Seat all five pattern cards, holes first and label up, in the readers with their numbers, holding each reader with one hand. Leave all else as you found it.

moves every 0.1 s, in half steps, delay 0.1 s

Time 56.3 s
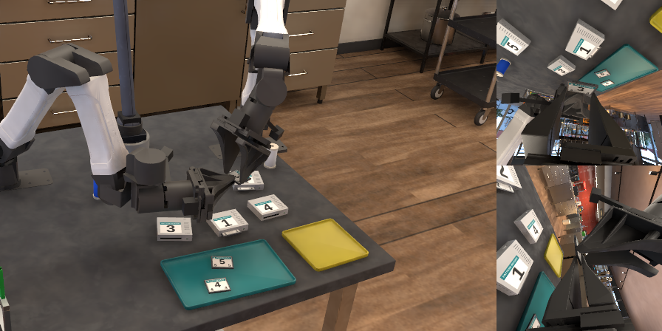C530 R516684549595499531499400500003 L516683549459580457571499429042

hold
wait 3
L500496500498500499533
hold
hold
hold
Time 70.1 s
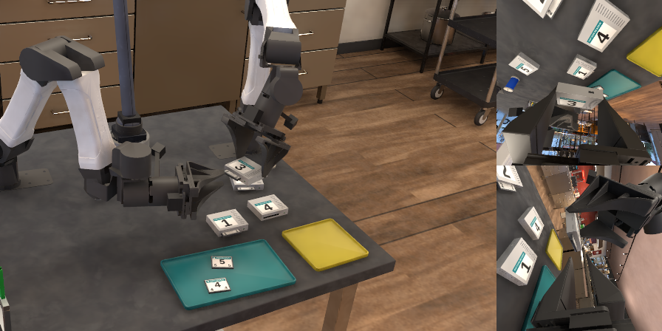C530 R509684546597499523499400500024 L523686561466586462574499432069

R429498392 L401534447497434501500
R436498392 L400536453499434502500
R442498397 L401540458499434502500
R449500413 L403542457499436502500
R457500431 L408542454497440503500
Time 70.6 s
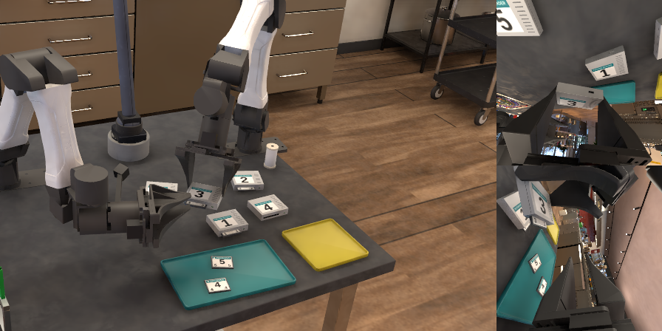C530 R494683521597499523498400501024 L500697551491586450598500482069

R467502448 L428550460497454503500
R480502464 L452558474497472501500
R491502479 L475554488500488500500
R497502492 L490542494
R499502497 L497532497497498501500
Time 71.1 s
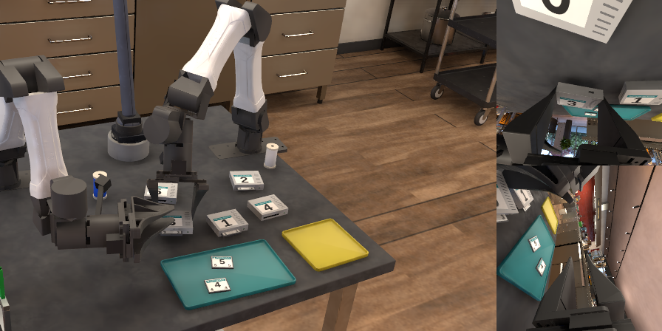C530 R488683511597499523498400501024 L488710545505586450599500510069

L499524497
L500514496
hold
hold
R481502494 L499506502501500498510
R463502489 L500506500
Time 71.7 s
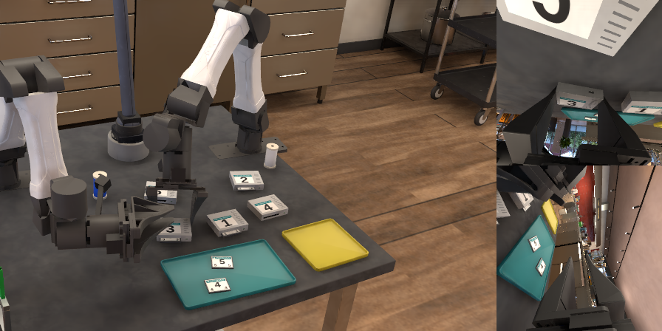C530 R488683511597499523498400501024 L487713544504586449599501511069

R458502487 L502496501
R465498490 L501482503
R480496496 L499464502
L502446496
L510432476496498500500
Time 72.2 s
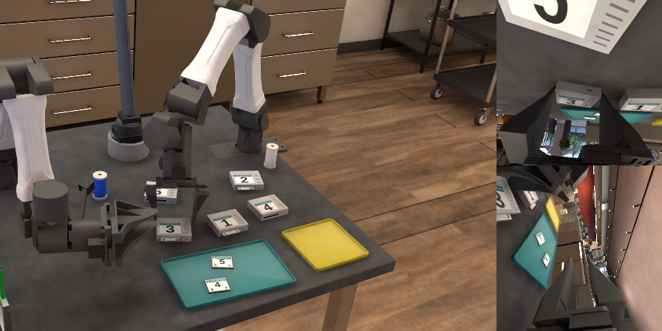C530 R481684509597499523499400500024 L488711545505586450599500511075

L523432453494494500481
L547454420492490499500
L565480397490486498500
R496494500 L574498386491486496500
L574502386493486495500
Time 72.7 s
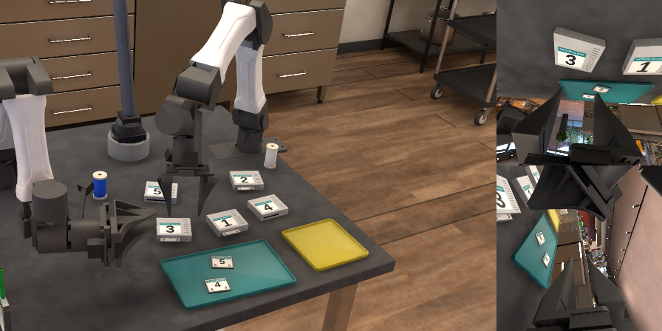C530 R481684509597499523499400500024 L495698531509583445599501517056

L569500388493486497500
L564500396493486497500
L552508413494490498500
L539518430496492498500
L523528453
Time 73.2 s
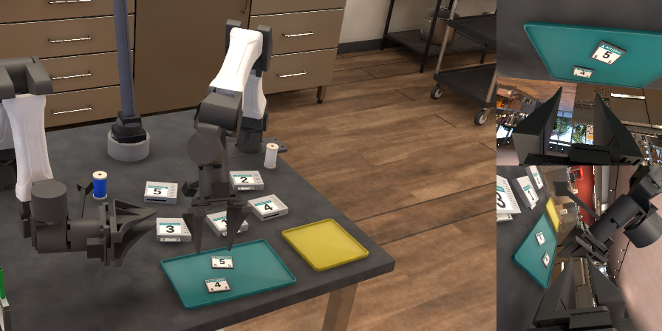C530 R480684509597499523499400500024 L511698505517579441596500528056

L511530474
L505522489
hold
hold
hold
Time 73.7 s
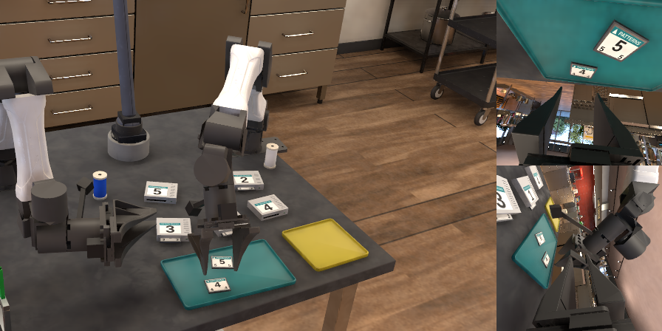C530 R480684509597499523499400500024 L514703498519579441596500530056

L501516492
L502532490498500499500
L502542490
L504542495
L503538497
L502532501
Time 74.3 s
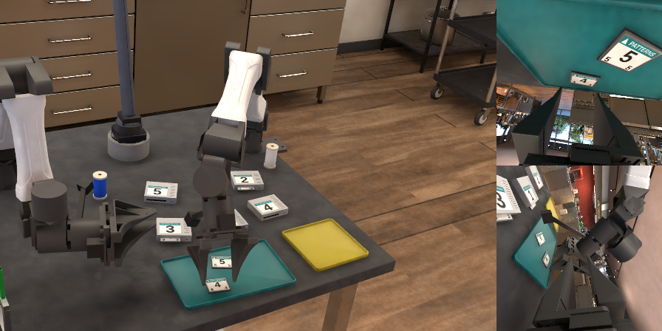C530 R480684509597499523499400500024 L514709496519578440596500530056

L502524501
L506516502
hold
hold
L504518506504500500482
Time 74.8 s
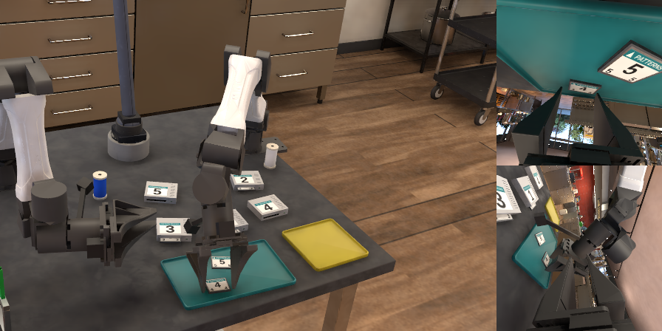C530 R480684509597499523499400500024 L514712496519577439596500530056

hold
hold
L500516504503500499493
hold
hold
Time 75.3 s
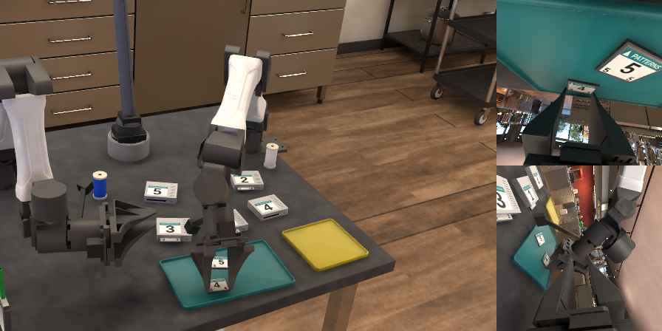C530 R480684509597499523499400500024 L513712496519577439596500530042

L503518508504500500504
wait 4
L502502512
L503484520504502500500
L505458536504508500500
R501496503 L503432551502518501500
R511494515 L504424564497534501500
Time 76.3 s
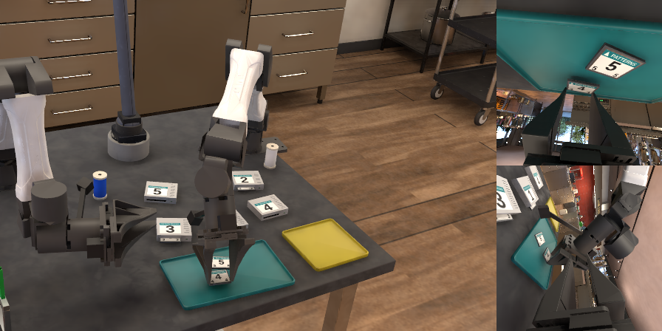C530 R481684509597499523499400500024 L514708501517579441596499526042

R522492531 L504432575496548500500
R543494554500496500500 L503450588496558498500
R560498570500494500500 L501462593498560499500
R569498580500494500500 L500466597500560500500
R571498585500496500500 L501462598500562500500
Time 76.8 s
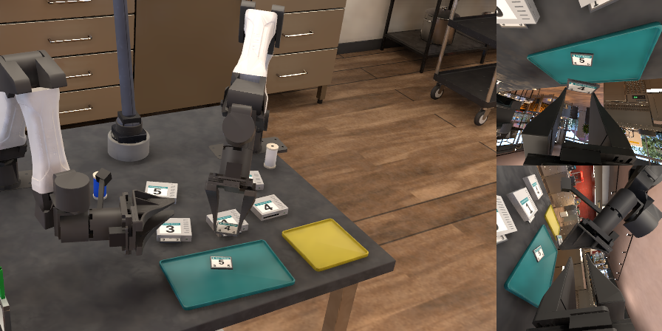C530 R490683520597499526499400500024 L515694520490577437599499483042

R571496580499496502500 L501460598498560499500
R572496577499496502500 L502462596498558499500
R566496572500496500500 L500464584498552499500
R558496564498496499500 L502468570498544499500
R545498548500496500500 L501476550500532500500
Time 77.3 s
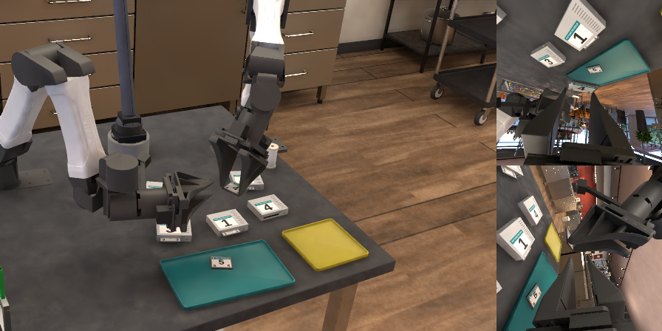C530 R507683539596499529499400499024 L515685542462577448579498439042

R531502534 L501484535500522500500
R516504519 L501490520499512502500
R506504507 L501492507
hold
hold
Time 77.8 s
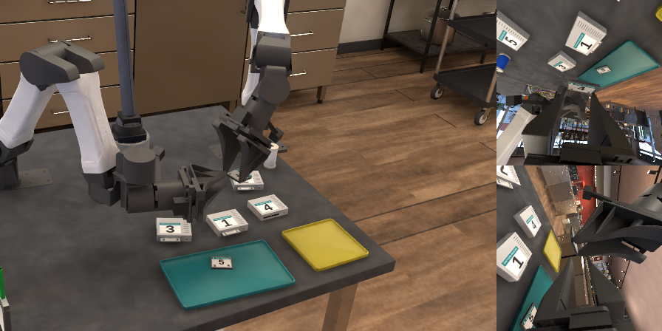C530 R512682545595499531499400500024 L516682548456577454571498429042

R509508506499500502490
R516510513
R517510516
R516506515
R515504510
R513502510
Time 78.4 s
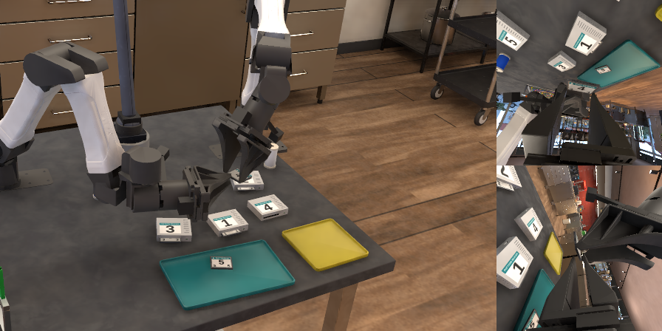C530 R514683548595500531500400500014 L516682548456577454571498429042

R509502506
hold
hold
R503502499500500500495
hold
hold
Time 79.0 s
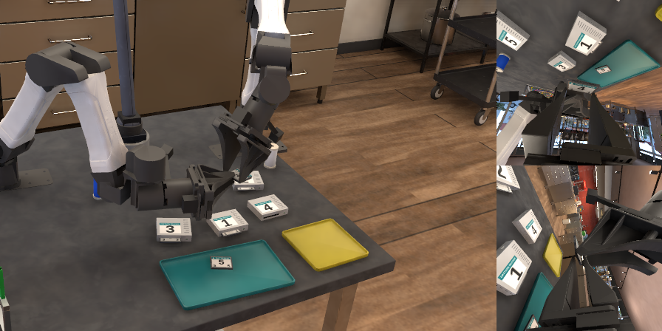C530 R516683549595499531499400500014 L516682548456577454571498429042

hold
R502504501500500500492
hold
hold
hold
L499498502500502500533
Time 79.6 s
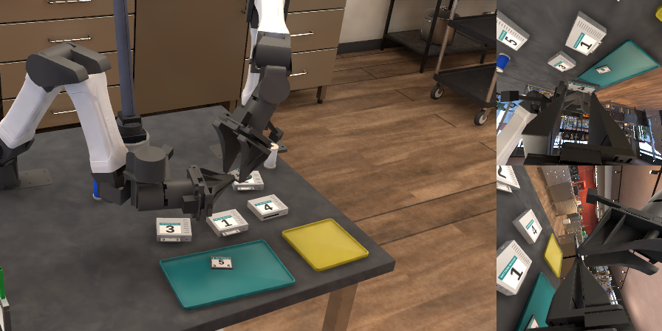C530 R516683549595499531499400500002 L516682548456577454571498429042

hold
hold
hold
L506494507
L518490518500498500500
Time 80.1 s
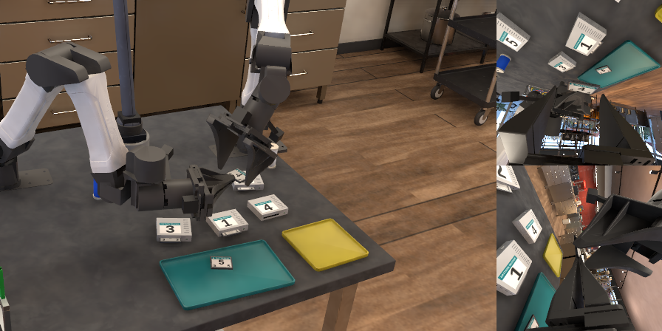C530 R516683549595499531499400500002 L516682548456577454570498429075

R494502498 L533492535502486501500
R479502494 L544504552505466504500
R466502493 L544520557507448505500
R463498491 L536532545509440506500
R473494493 L530538534509436506500
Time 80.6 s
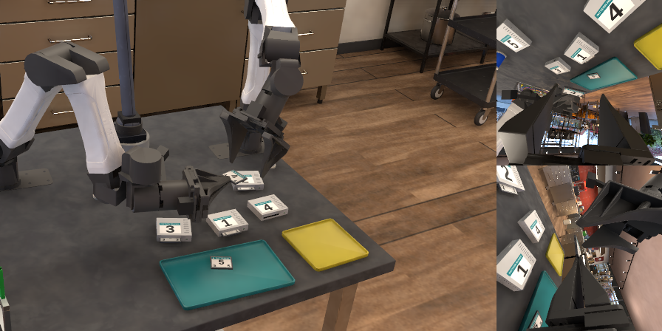C530 R513684548595500531500400499002 L523683557464577448583501444075

L531540530510434506500
L531538530509434504500
R498494499498500499500 L529536529509434504500
L527538530509434506500
L526538532509434506500
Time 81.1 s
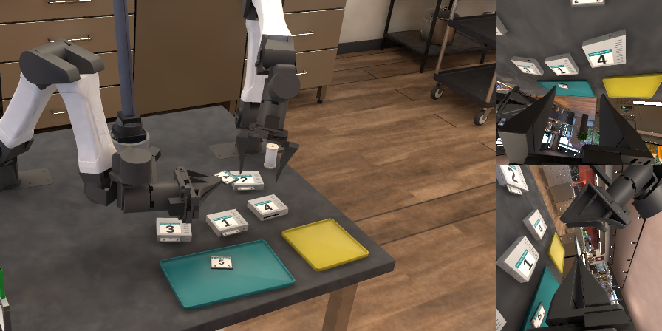C530 R509684547595500531500400500002 L531693566495582443600508503075

L524542531509438506500
L521544528507446505500
L515544521506460502500
L507540514504474502500
L506528507502486501500
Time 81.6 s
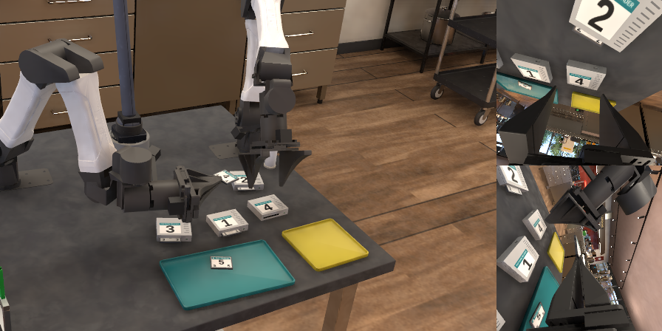C530 R509684547595500531500400500002 L536702572515585450589510544075

L503516503
hold
hold
L499504502
L499508502
L502516501
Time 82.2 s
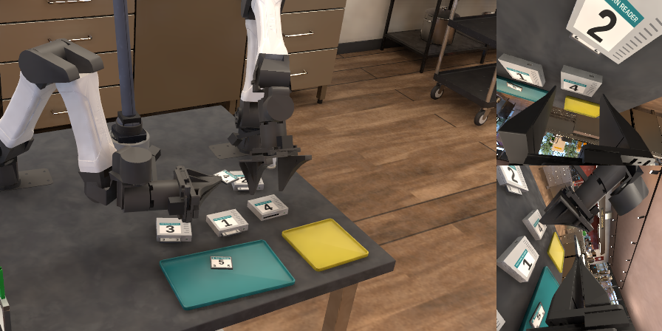C530 R509684547595500531500400500002 L536706573517586451587510549075

L499522497
L495522496
L495520496499498497500
L494518498502500494500
L496518498506500490500
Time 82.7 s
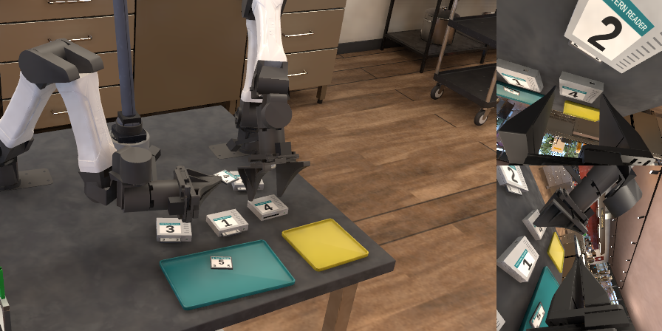C530 R509684547595500531500400500002 L536710572518585451586510550075

L502520501510500487500
L504516502507500488500
L503506497503500493500
hold
hold
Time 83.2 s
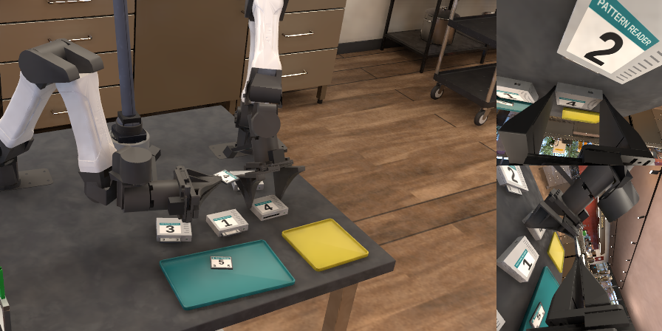C530 R509684547595500531500400500002 L536713572525586456587500549075

L501500498498500499460
L499500497498500499460
L499500497500500500460
L501500498500498500490
L501500498500500500490
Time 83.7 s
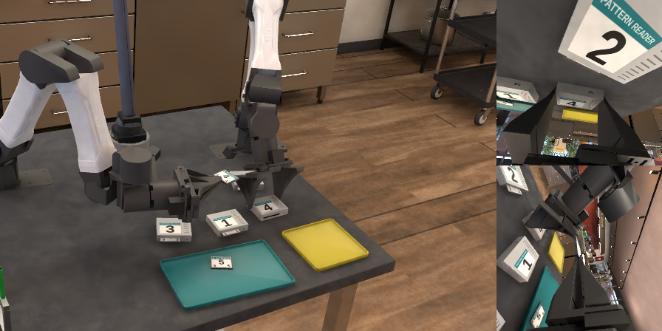C530 R509684547595500531500400500002 L536714572525586456587500550069

L501500498498500499490
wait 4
L502486501
L503468499500502500500
L500438494500514500500
L502418486496528498500
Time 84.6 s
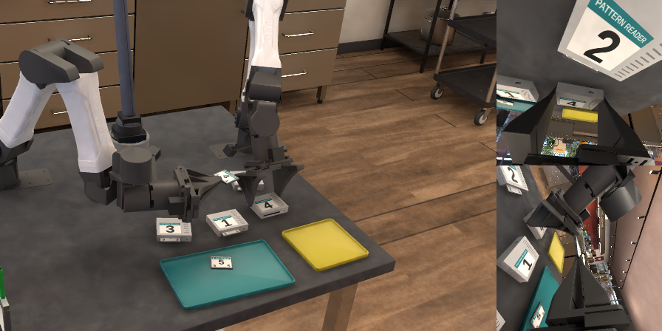C530 R509684547595500531500400500002 L536712573525587457587500549069

L499422480496544498500
L497440481496554498500
L496458483498560499500
L496464483498562499500
L495464481496560500500
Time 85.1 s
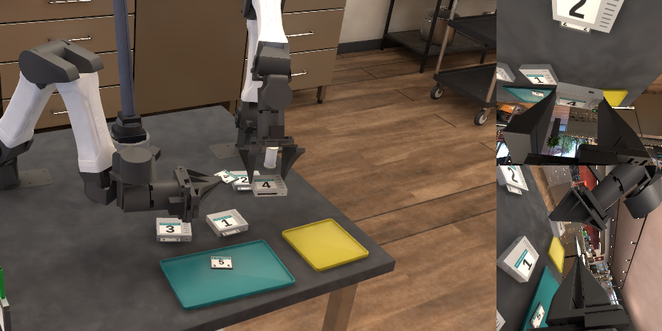C530 R509684547595500531500400500002 L535697570508586450599499514069

L495462481496560500500
L496466483496560498500
L497470486498560499500
L495472485498560499500
R498496499498502499500 L493470480498558499500
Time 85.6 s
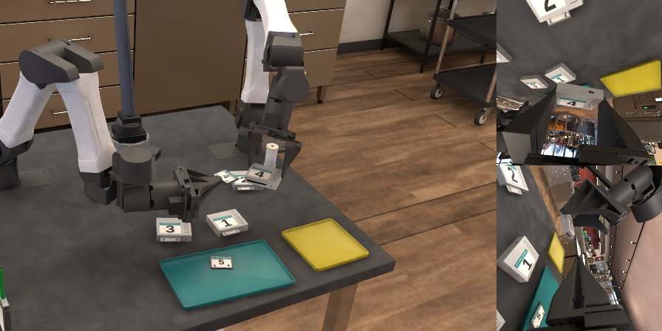C530 R509684547595500531500400500002 L534690567482586452593499463069

R504496495500510500500 L487470473497552501500
R509498489500518500500 L484476470497542501500
R513500488500520500500 L482484471497526501500
R514498493501518498500 L482490475498514499500
R510496497501512498500 L485494483
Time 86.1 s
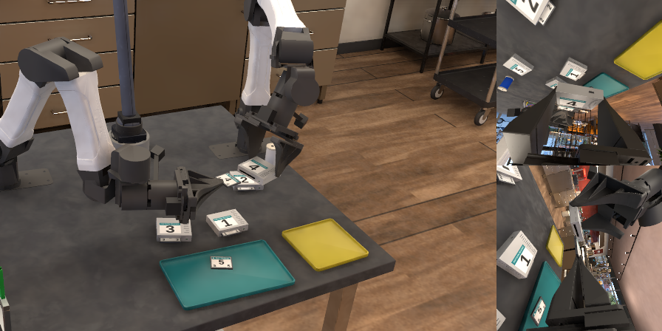C530 R511685545598501522501400500002 L531685562465586462572499431069

hold
hold
hold
R500496504 L496498494
R503496508 L493498495499500502500
R504494510500498500500 L491498494
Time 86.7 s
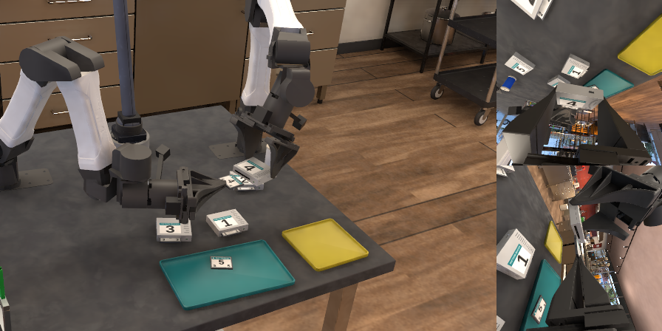C530 R512685545599501517501400499002 L529684560464586463570499429069

R504494510 L491496494
R505496509 L491496494
R505496509501500498500 L495496496499498502500
R505494509 L497496497
R504492510502498496500 L495496496498500499500
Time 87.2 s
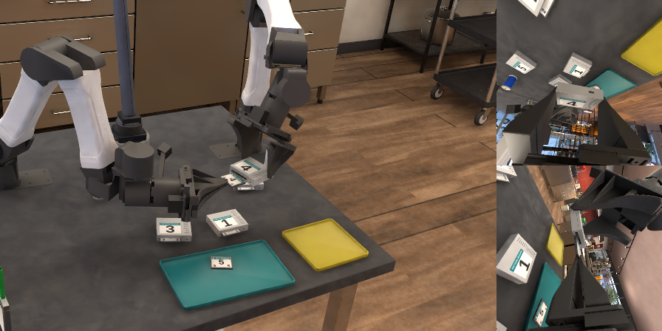C530 R513685547599501517502400498002 L528684560464586464571500429069

R503490510 L498498495499500497500
R503488510502498496500 L497498497
R503486510502498494500 L499498497498500499500
R503484510 L501498498501502498500
R503482508500498494500
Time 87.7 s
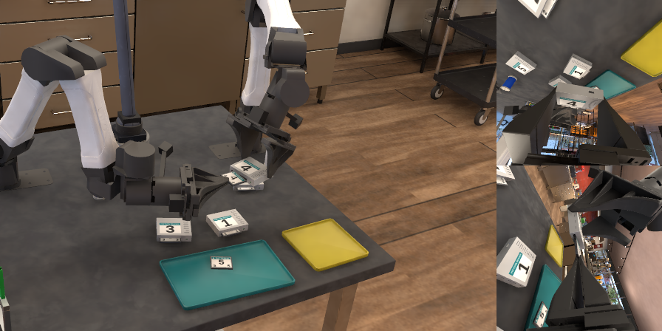C530 R513684548598500518501400497002 L528685560465587464571500429069

R501482509499496493500 L503500499499502497500
R499484508496496494500 L502500496
R497488507495494496500 L500500494496504500500
R496494509493494495500 L504498491495504502500
R495496513493492497500 L502496490493506501500
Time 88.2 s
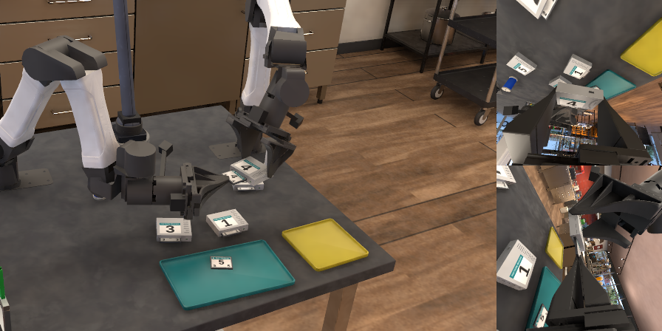C530 R513684549598500519501400497002 L528684560465587465570499429069

R494496510494492498500 L499496491493508501500
R492498514 L499496493492510499500
R492498514498490499500 L497496492493510497500
R493496512 L495496491493510497500
R498494521501492498500 L490492487491508501500
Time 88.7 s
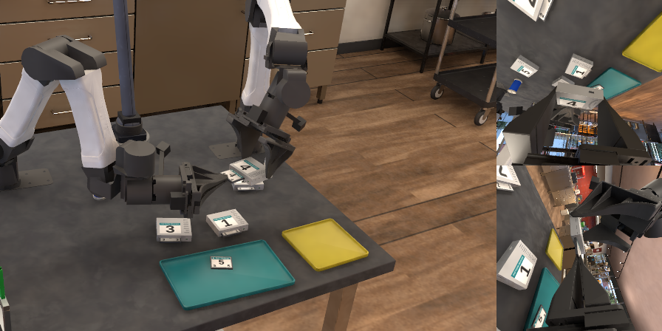C530 R512684550598500522500400500002 L527685560462586466565498424069

R500494522501492498500 L480488479490504504500
R503494529 L471484475488504508500
R504496532499492497500 L470482473487502510500
R504498527 L478482474488502508500
L478482474
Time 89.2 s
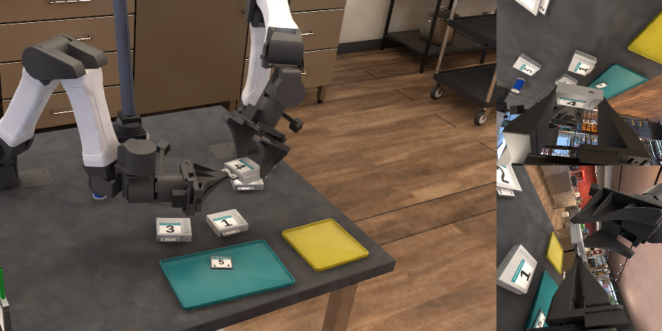C530 R513684552597499524499400500002 L524684559460585465563498422069

hold
hold
R505498536498488499500 L469476464480508511500
R507496546499486497500 L461468452474510515500
R508496559499482497500 L449458439468514521500
R508494570499478497500 L437446427460518525500
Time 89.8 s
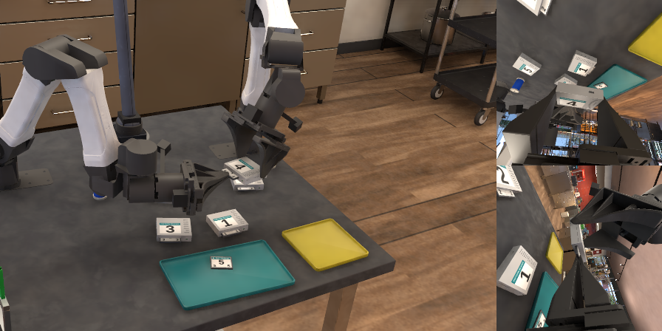C530 R513684553597499524499400500002 L524684559460585465563498423069

R506492580499474497500 L427436414453522531500
R505492588497470497500 L416426403445526534500
R504492592497468497500 L412420398442528537500
R504492597497466497500 L408414392439530538500
R504492597 L406414391
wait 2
R502492585497470497500 L418424404445526534500
R503492572497474497500 L432436418454522529500
R505494556498480499500 L446450435463516522500
R506494539498486499500 L464464455474510515500
R504496521498492499500 L480478475486506507500
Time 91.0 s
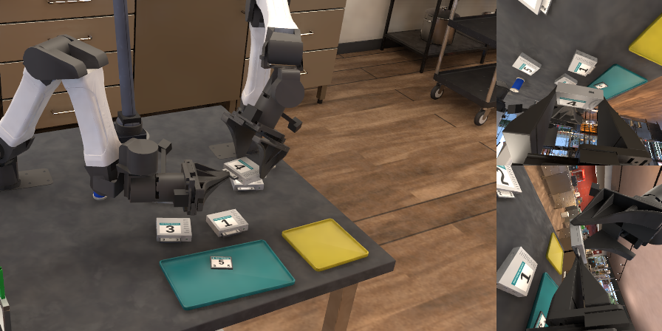C530 R514684554597499524499400500002 L524684559460585465563498423069

R504496502498498499500 L497490492496502500500
R502498490500504500500 L509500506503498497500
R499498480500506500500 L517506518509496493500
R499498482 L516506519509496493500
L514506519
R500498485499506497500
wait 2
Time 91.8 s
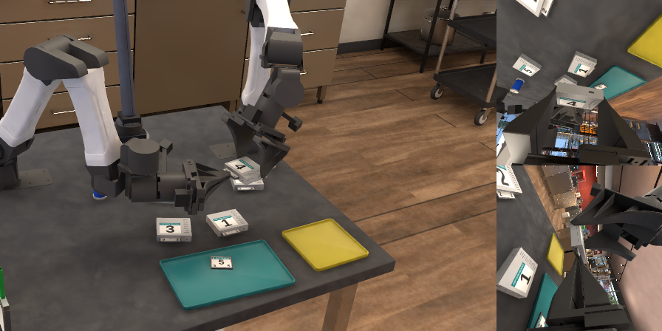C530 R514684552597500523500400500002 L525685560462586466564498424069

R500496494500502500500 L506502507503500497500
R501494503501500498522 L497498497500500500500
R503496503499500497500 L498498495498500499500
L500498496498500499500
hold
R501498498500500500500
hold
R500498500 L503498499
R487498495 L511498509498498499500
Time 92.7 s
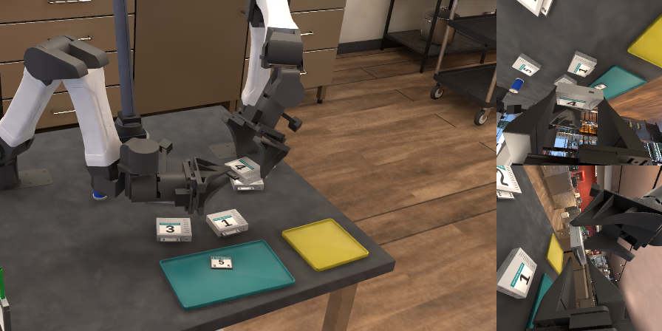C530 R514684553597499524499400500024 L525684560461586466564499423069

R473500493 L522502520498492499500
R463500489 L527510524500472500500
R467496491 L526518521499454502500
R480494496 L517522516497442501500
L514524514497438501500
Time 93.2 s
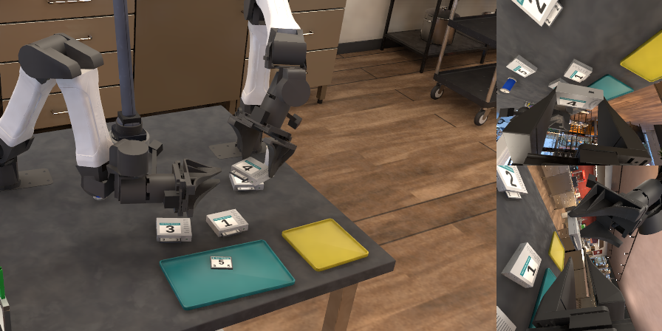C530 R508684551597500523500400500024 L529687564467586461576499435069

L513524512497436501500
L511524509497436501500
L511524509498436499500
L511524509498436499500
L511524511497436501500
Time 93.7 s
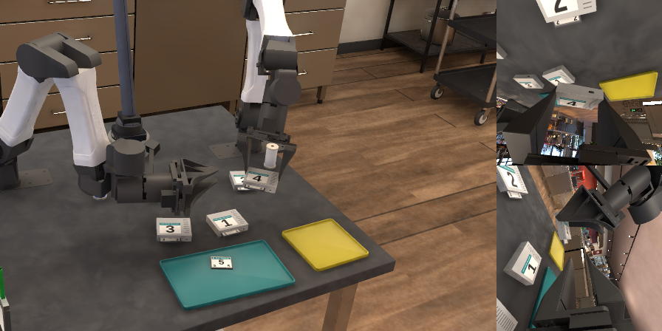C530 R507684551597500523500400500024 L532694568492586450599500484069

L510524508497438501500
L511530509496438500500
L511536509496442500500
L509548510498452499500
L507554505498468499500
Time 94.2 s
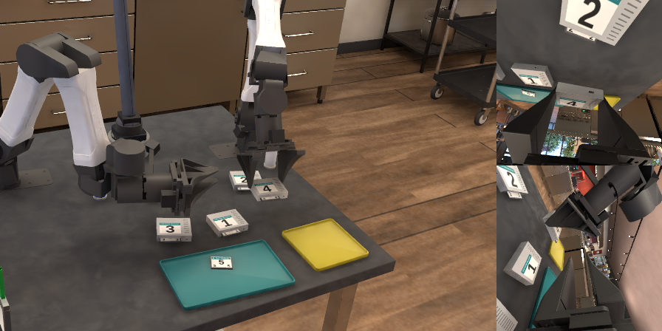C530 R507684551597500523500400500024 L535702572518586453593500537069

L503550499
L502538496
L500526494
L500520494
L500512496
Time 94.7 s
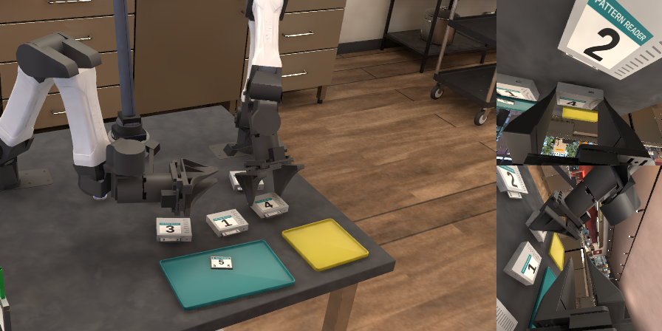C530 R507684551597500523500400500024 L536713573525586456587500549069

hold
hold
R484498498 L498506504502498501510
R467498495 L498504504
R446496489 L499498502
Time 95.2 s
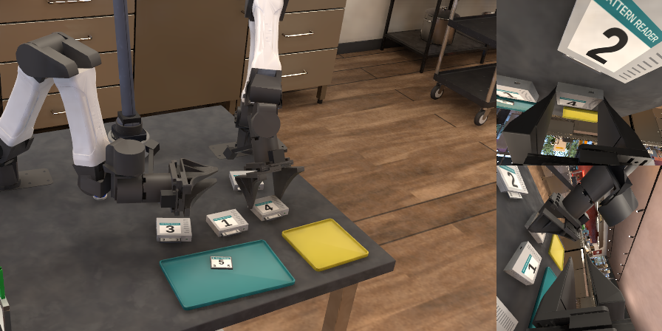C530 R506684551597500523500400500024 L536713572525586455587501550071

R434494482 L499488502
R430496480 L498470499
R440498484 L500452494498502499500
R453498489 L495436476498504499500
R466496493 L485434457498510499481
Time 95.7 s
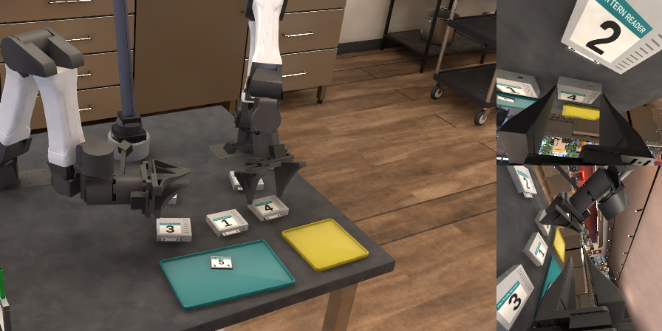C530 R492684547597500523500400500024 L536709572525586456587500550075

R480496496 L472452424498516499500
L458478395500522500500
L450498378502526501500
L449502376502528501500
L453502377500528500500
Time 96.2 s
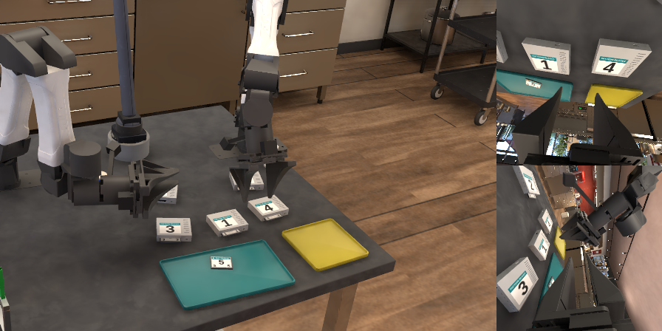C530 R488684546597500524500400500024 L528700549518586452594500535056

L456502381500528500500
L459504388501526498500
L462506403503522499500
L466514419503520499500
L471522439502516501500
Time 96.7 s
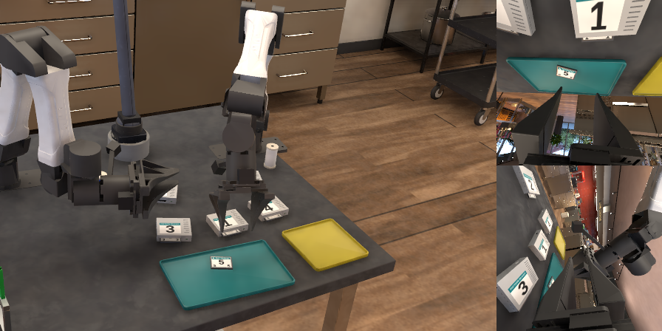C530 R488684546597500523500400500024 L519699523509585448599500516056

L481530462
L489528480502504501500
L495520491
L498508495500502500500
hold
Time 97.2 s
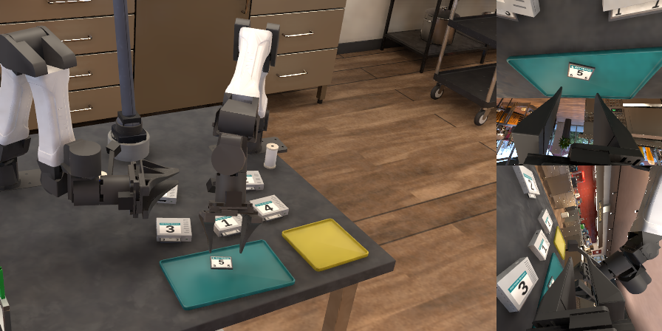C530 R488684546597500523500400500024 L515705515505586449600500509056

L494500498
L495502496
L496514494
L496526494
L495534496
L494536500
